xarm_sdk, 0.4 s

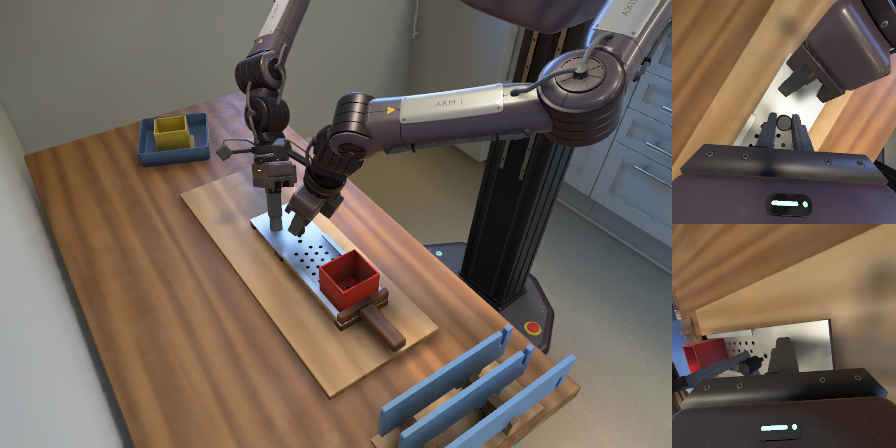R 555 -96 43, 28 49 -83, -10 -84 -53, 0. L 534 -44 72, 17 -37 -91, -91 -42 0, 21. Base. Camera 902 566 718, -44 -59 -67, -80 60 0
right.set_servo_cartesian([555.0, -95.9, 42.9, -147.2, -11.0, -13.8])
right.set_gripper_position(0)
left.set_servo_cartesian([534.3, -44.0, 72.1, -179.7, -24.0, -65.4])
left.set_gripper_position(159)
base.move(0.0, 0.0, 0.0)

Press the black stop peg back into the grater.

right.set_servo_cartesian([553.4, -96.1, 37.7, -147.7, -10.7, -13.7])
left.set_servo_cartesian([535.0, -42.3, 72.5, -179.7, -23.9, -65.4])
left.set_gripper_position(3)
base.move(0.1, 0.0, 0.0)
